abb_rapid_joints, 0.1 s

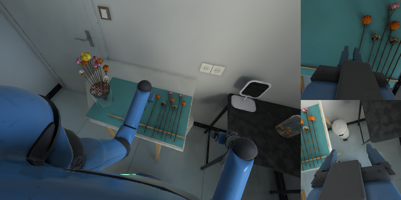R joints 1 -9 134 0 -93 0, 459 -220 179, 53 0 -85, 0 -100 0, 94. L joints 2 14 96 -3 -93 1, 580 240 101, 30 6 -95, 6 -100 -4, 18. Torso joints 737. Base. Head 22 54. Camera 98 27 833, 54 22 -81, 37 -93 0
T_ROB_R: MoveAbsJ [0.7,-9.2,134.1,0.1,-92.7,-0.5], vmax, fine, tool0;
T_ROB_R: g_MoveTo 94.0;
T_ROB_L: MoveAbsJ [1.5,14.0,96.4,-2.9,-93.1,0.8], vmax, fine, tool0;
T_ROB_L: g_MoveTo 17.8;
Set_torso [737.1];
Set_base [0.0,0.0,0.0];
Set_head [21.9,54.0];

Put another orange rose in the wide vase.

T_ROB_R: MoveAbsJ [0.8,-9.2,134.1,0.2,-92.7,-0.5], vmax, fine, tool0;
T_ROB_L: MoveAbsJ [-0.7,20.1,86.3,-1.8,-97.7,3.7], vmax, fine, tool0;
Set_base [-0.2,0.0,0.0];
